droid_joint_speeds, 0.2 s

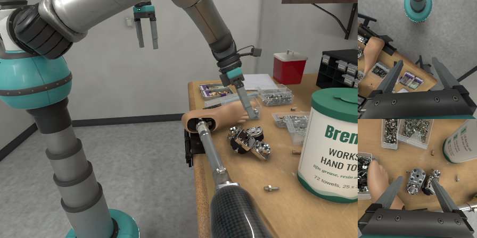R joints -52 130 13 89 -89 51 79, 430 -475 1008, 12 -39 -91, -76 -63 17, 80. L joints 105 10 -85 83 -76 99 -106, 399 -45 1182, 0 0 -100, 0 100 0, 80. Torso joints 338. Camera -141 -785 1311, 60 66 -46, 71 -70 -8

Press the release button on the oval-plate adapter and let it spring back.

[-0.01, 0.00, 0.00, 0.00, 0.00, -0.01, 0.01, 0.00, 0.00, 0.00, -0.01, -0.01, 0.00, -0.01, -0.01, 0.00, -0.031]
